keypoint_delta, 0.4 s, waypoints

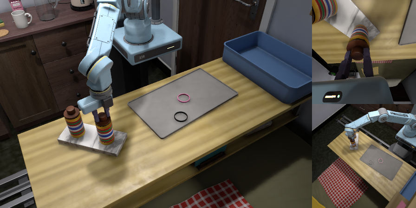R -181 628 636, 0 100 -1, 79 1 61, 28. Base. Camera 775, -1 68 74, 100 2 0

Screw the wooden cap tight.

R503502494500501523503500477 B500500500
